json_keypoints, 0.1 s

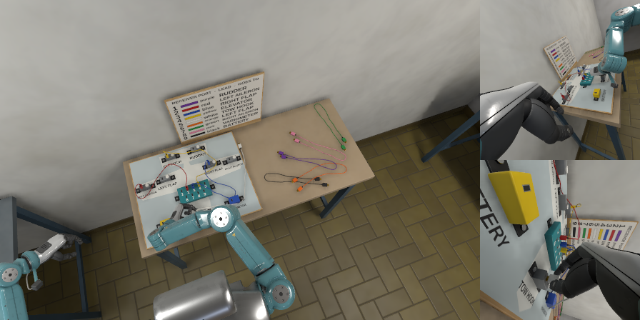R 505 -39 63, -5 -75 -66, 99 -13 7, 2, tips 14 36 124, 17 60 126, 7 45 63. L 467 391 241, -4 -31 -95, -76 63 -17, 16, tips 15 -25 124, 15 -68 125, 7 -44 74. Base. Camera 93 -127 1356, 41 -13 -90, -33 -94 -2
{"right": {"points": [511.7, 50.2, 142.7, 494.3, -38.0, 62.5, 516.0, -40.9, 63.9], "thumb": [14.4, 35.5, 124.1], "index": [17.2, 60.3, 126.0], "middle": [6.5, 44.6, 62.8]}, "left": {"points": [471.7, 428.3, 355.4, 453.4, 402.5, 238.3, 480.3, 380.1, 244.4], "thumb": [15.1, -25.4, 124.0], "index": [15.2, -68.1, 125.1], "middle": [6.5, -43.8, 74.4]}, "base": [0.0, 0.0, 0.000]}

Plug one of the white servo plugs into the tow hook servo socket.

{"right": {"points": [503.9, 50.1, 137.0, 492.6, -39.0, 56.7, 512.5, -40.4, 58.0], "thumb": [18.6, 53.4, 117.9], "index": [19.4, 40.2, 118.0], "middle": [6.5, 44.6, 63.2]}, "left": {"points": [472.3, 427.9, 355.5, 453.9, 402.0, 238.5, 480.8, 379.6, 244.6], "thumb": [15.2, -25.9, 124.0], "index": [15.2, -67.6, 125.2], "middle": [6.5, -43.5, 74.0]}, "base": [0.0, -0.2, 0.000]}
